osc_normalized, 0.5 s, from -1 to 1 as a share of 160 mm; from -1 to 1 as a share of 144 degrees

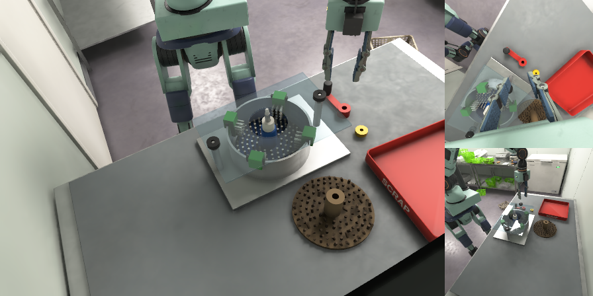R 442 329 1022, 0 0 -100, 33 94 0, 47. Base. Camera 1020 76 1578, -60 -5 -80, 11 98 -14

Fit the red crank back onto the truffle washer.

[-0.045, 0.121, -0.367, 0.001, 0.000, 0.214, 0.32, 0.000, 0.000, 0.000]
